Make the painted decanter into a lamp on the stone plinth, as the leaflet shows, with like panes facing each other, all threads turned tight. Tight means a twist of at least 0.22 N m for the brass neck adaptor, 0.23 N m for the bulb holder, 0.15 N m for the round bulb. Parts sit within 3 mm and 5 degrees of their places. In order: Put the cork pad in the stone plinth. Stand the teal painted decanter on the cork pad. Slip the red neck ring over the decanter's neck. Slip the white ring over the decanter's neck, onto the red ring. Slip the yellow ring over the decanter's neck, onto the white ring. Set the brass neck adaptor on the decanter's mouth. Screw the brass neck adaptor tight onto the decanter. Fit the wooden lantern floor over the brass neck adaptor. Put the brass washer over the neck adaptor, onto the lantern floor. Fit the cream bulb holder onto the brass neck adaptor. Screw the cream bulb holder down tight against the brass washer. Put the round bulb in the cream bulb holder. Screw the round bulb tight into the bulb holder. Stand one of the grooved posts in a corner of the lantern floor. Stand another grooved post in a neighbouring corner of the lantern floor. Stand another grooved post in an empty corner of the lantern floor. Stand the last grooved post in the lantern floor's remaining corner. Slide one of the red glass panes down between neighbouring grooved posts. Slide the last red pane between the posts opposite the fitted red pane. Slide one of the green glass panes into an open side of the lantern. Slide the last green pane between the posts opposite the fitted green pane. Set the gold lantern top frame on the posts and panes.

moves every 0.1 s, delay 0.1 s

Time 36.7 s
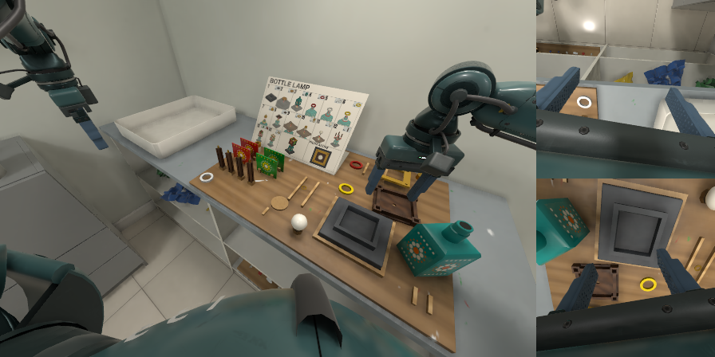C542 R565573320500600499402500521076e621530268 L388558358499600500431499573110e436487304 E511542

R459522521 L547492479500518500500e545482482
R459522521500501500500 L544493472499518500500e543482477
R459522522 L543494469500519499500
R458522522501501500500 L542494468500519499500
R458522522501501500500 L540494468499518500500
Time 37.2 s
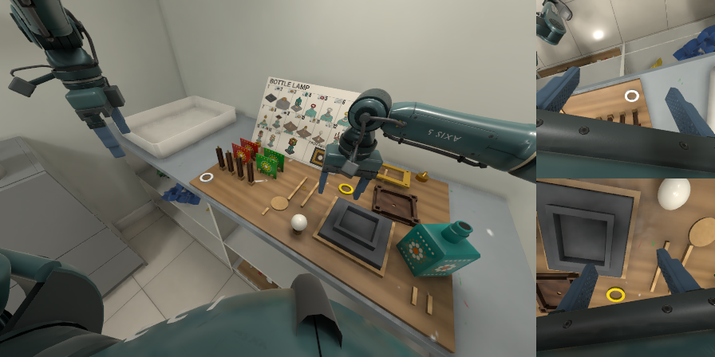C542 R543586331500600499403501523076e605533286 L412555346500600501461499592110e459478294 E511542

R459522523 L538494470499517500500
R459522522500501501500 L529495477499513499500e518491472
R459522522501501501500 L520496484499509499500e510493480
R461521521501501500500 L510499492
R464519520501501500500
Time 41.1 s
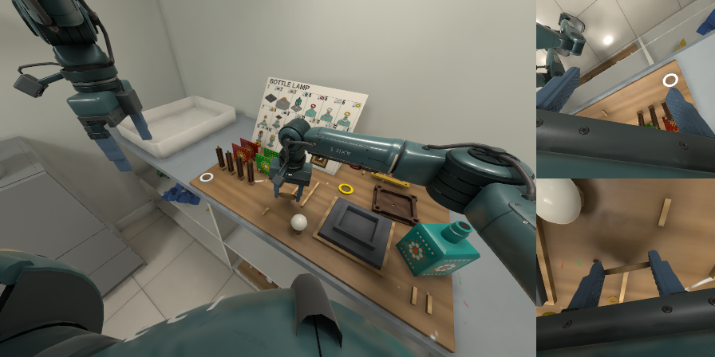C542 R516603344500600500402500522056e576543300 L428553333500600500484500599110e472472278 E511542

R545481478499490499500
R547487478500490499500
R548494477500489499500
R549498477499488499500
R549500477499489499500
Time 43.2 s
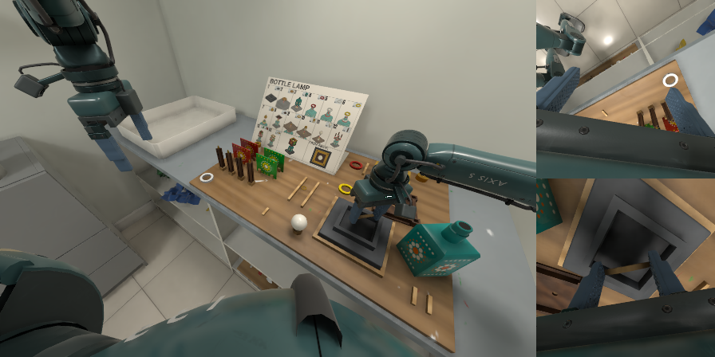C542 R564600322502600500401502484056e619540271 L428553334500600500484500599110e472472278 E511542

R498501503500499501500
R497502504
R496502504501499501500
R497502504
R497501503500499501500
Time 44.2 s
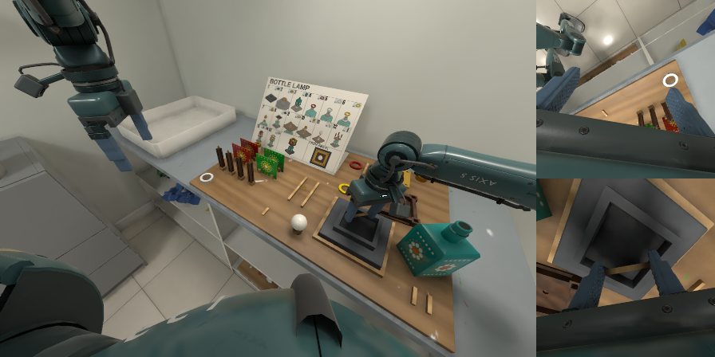C542 R562601324500600501402500482056e618541273 L428553334500600500484500599110e472472278 E511542

R501504496
R501505496
R501506495
R501507495
R501507496
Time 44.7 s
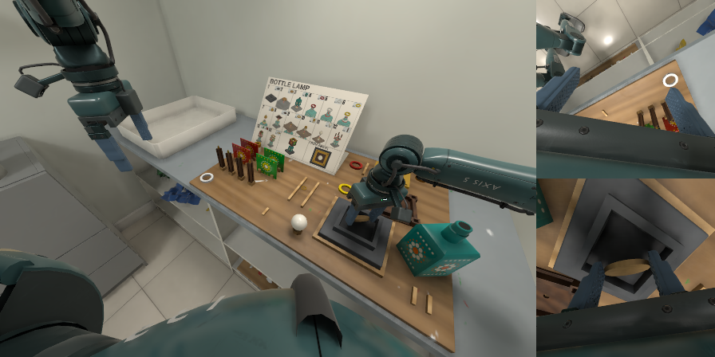C542 R562602322500600501402500482056e619541272 L428553334500600500484500599110e472472278 E511542

R501507497
R501507497
R501508498
R501508498
R501507499
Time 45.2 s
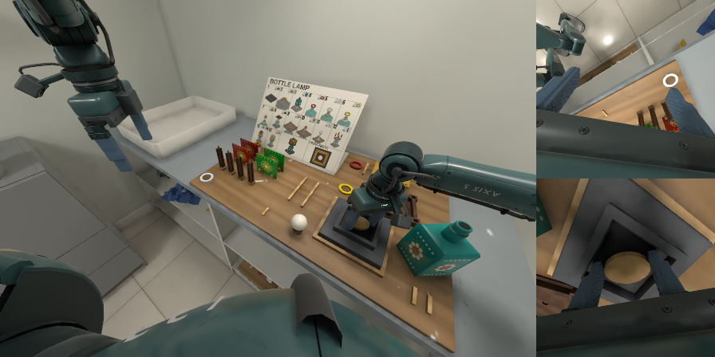C542 R563605320500600500402500482056e620543271 L428553334500600500484500599110e472472278 E511542

R501507499
hold
hold
hold
hold
R501502499
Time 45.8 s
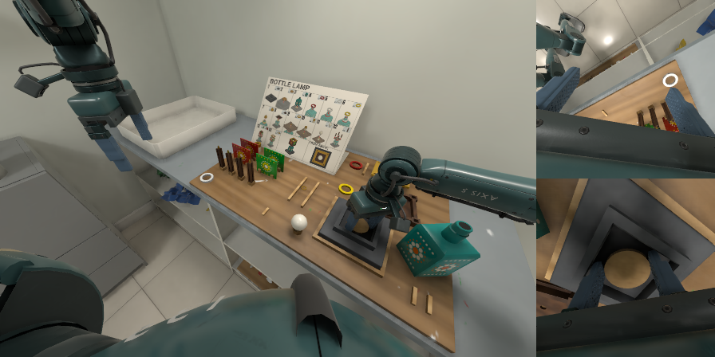C542 R563607320500600500402500482056e620543270 L428553334500600500484500599110e472472278 E511542

hold
R501502498500500500510
R500501499500500500505
hold
hold
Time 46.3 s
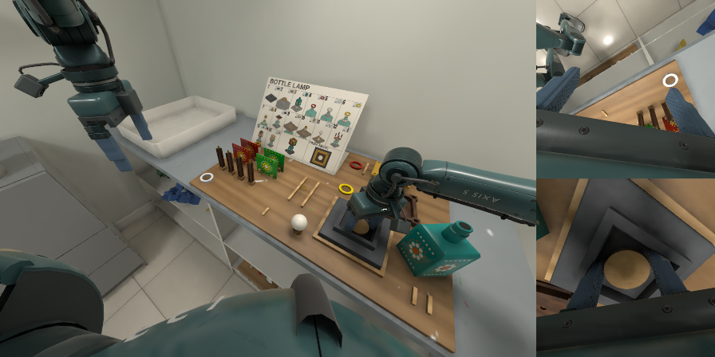C542 R563607319500600501402500482059e620544270 L428553334500600500484500599110e472472278 E511542

R501501499
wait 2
R501501502499500500506
R500501505e497496505
R500501507
R500501506
R499499504
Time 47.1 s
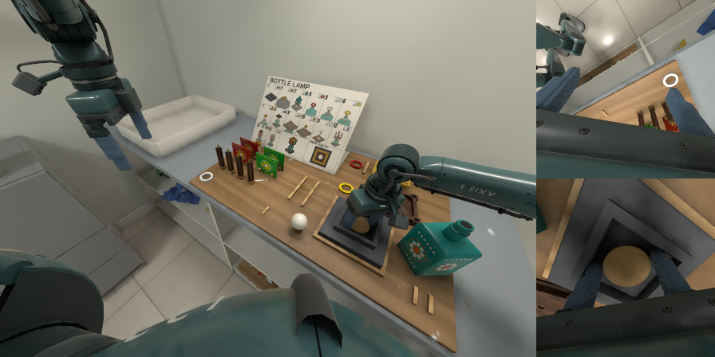C542 R563607321500600500402500482065e619542271 L428552333500600500484500599110e472472278 E511542

hold
R500500501
R500500500500500500460
R500500500500500500460
R500500500500500500460
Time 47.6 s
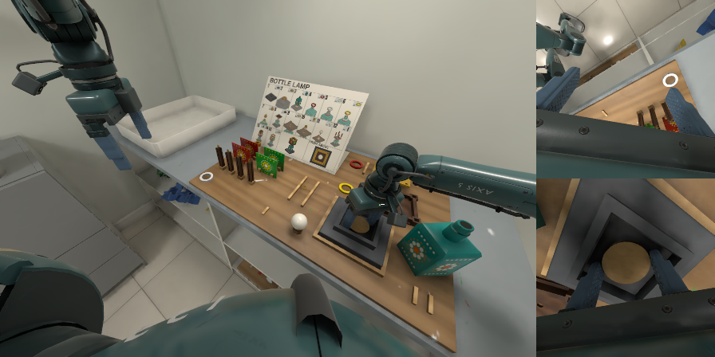C542 R563607322500600500402500482057e619542272 L428552334500600500484500599110e472472278 E511542

R500500500500500500490
R500500500500500500490
R500500499500500500490
hold
R500500499
hold
R500500499
R500500499500500500510
hold
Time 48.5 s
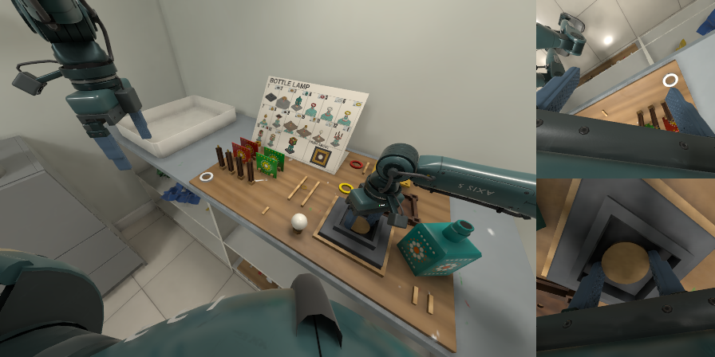C542 R563607321500600500402500482056e619542272 L428552333500600500484500599110e472472278 E511542

hold
hold
hold
hold
R500490500
R500479500
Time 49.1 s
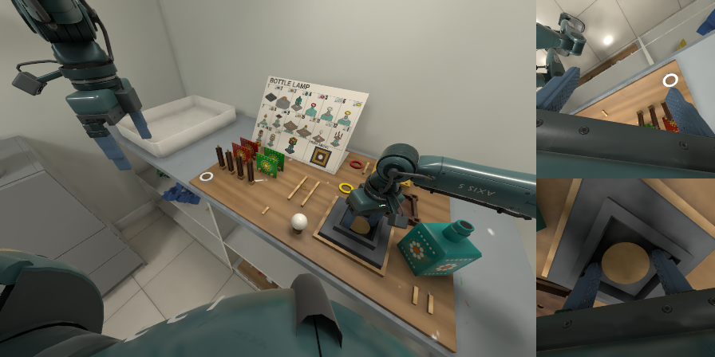C542 R563606321500600500402500482066e619542272 L428552333500600500484500599110e472472278 E511542

R504467498501501500500
R510460494
R519458489500502500500
R526461484499503499538
R529463482499504499500
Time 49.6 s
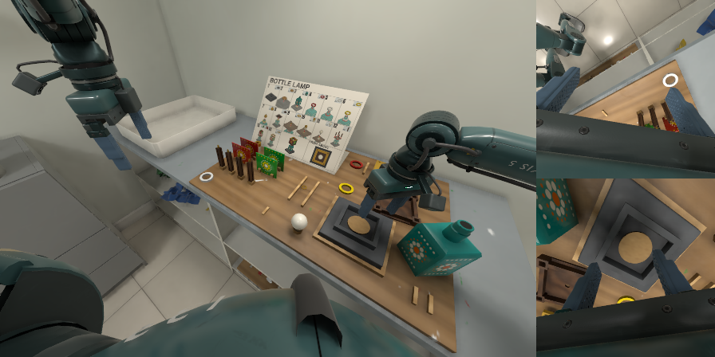C542 R569587318500600501401500485067e623535267 L428552333500600500484500599110e472472278 E511542

R530464482500504500500
R533467481500504500500
R535473479500504500500
R537484478499505500500e512496464
R537494478499505500500
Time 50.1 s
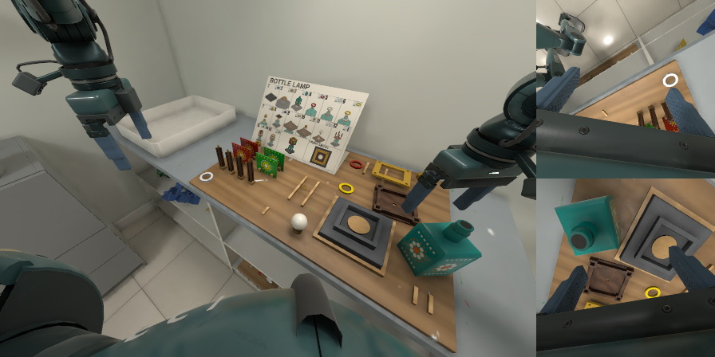C542 R586570308500600501400500492104e630531250 L428552334500600500484500599110e472472278 E511542

R530501483500504499500
R520504489
R510503495500501500500
R503501498
hold
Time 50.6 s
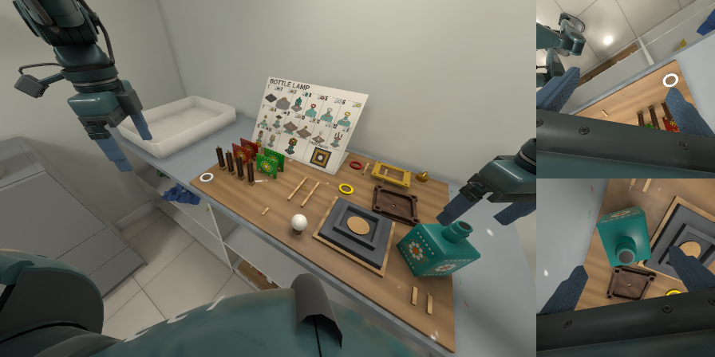C542 R598571301500600501400500497104e634532236 L428553333500600500484500599110e472472278 E511542

hold
R499512500500499499500
R499525500
R500535499
R501537500
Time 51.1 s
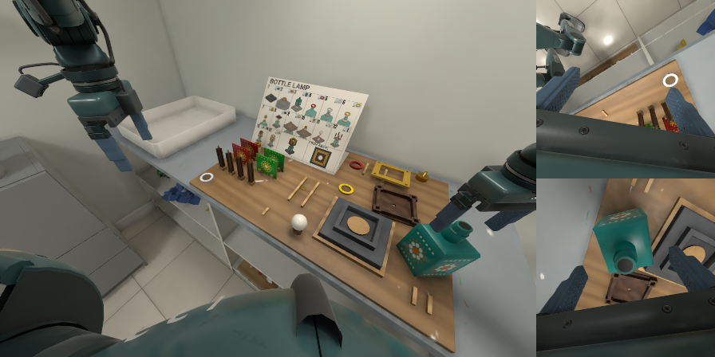C542 R597578301501600501400501496104e634534236 L428553334500600500484500599110e472472278 E511542

R501533500
R500526500
R500516500
R500507500
hold
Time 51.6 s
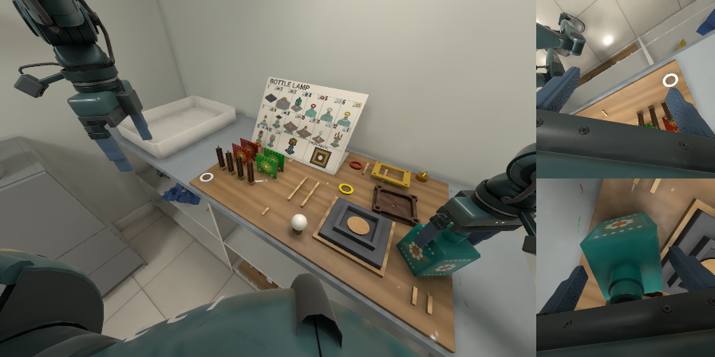C542 R597592301501600501400501496104e634537235 L428553334500600500484500599110e472472278 E511542

hold
R500500500500500500460
R500500500500500500460
R500500500500500500460
R500500500500500500460
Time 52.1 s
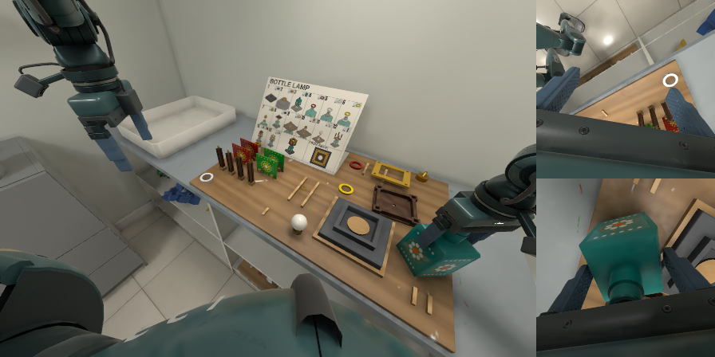C542 R597592301501600501400501496085e634537235 L428553334500600500484500599110e472472278 E511542

R500500500500500500460
R500500500500500500490
R500500500500500500490
R500500500500500500490
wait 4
R500490501
R498480502
R491472506500504500500
R484469508500508500500
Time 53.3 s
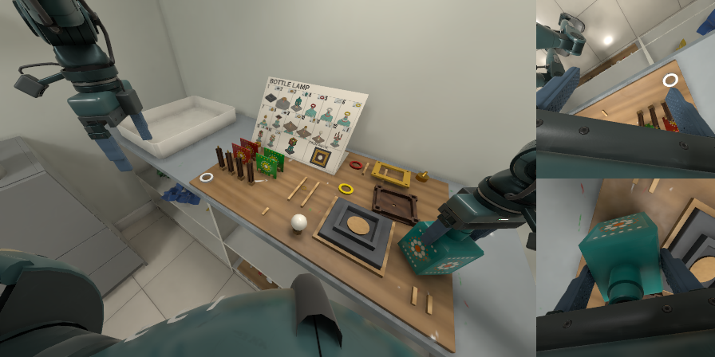C542 R597587301501600500400501497080e634536237 L428553333500600500484500599110e472472278 E511542

R478471513500512500500e494488526
R473477516500514500500e493487529
R472484517500514500500
R473490516500514500500
R472494516500516501500
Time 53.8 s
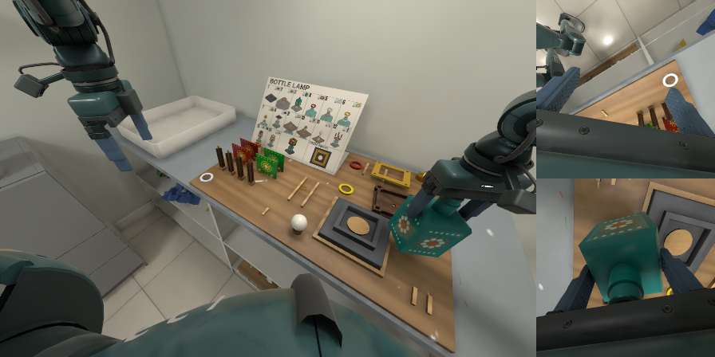C542 R585576308501600500402501518080e631532249 L428553334500600500484500599110e472472278 E511542

R470497518500517501500
R468498519500517501500
R469498518500517500500
R473499516500515500500
R479501513500512500500
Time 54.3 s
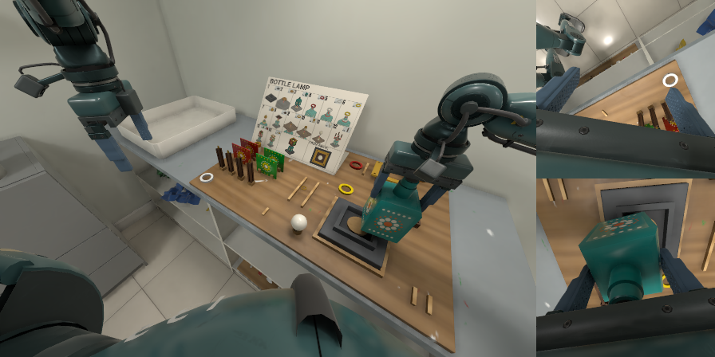C542 R569575317500600499412501547080e623530266 L428553333500600500484500599110e472472278 E511542

R486505508500507501500
R493509504e497500504
R498506501
hold
hold
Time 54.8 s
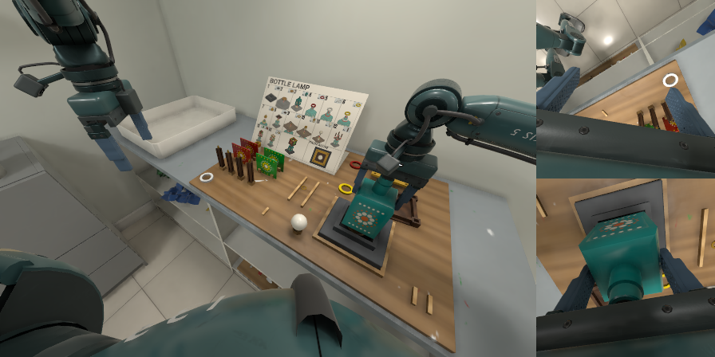C542 R563578321500600499418500557080e619529271 L428552333500600500484500599110e472472278 E511542

R500498500
R500499500
R500500500501501499500
R500502500502502498500
R500503500
R499504500500500499500
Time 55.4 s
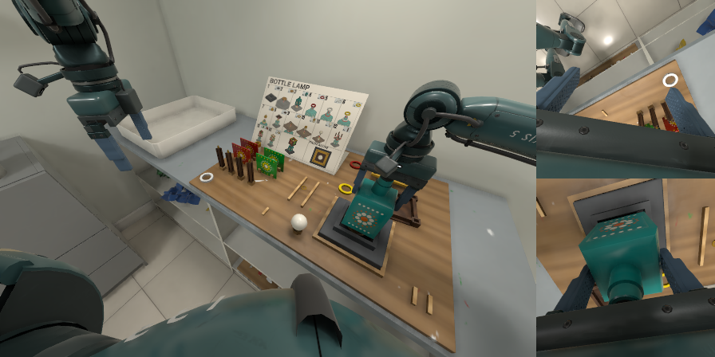C542 R563579321501600501418500558080e619530271 L428552333500600500484500599110e472472278 E511542

R500504500
R500504500
R500503499
R500504499
R500504500
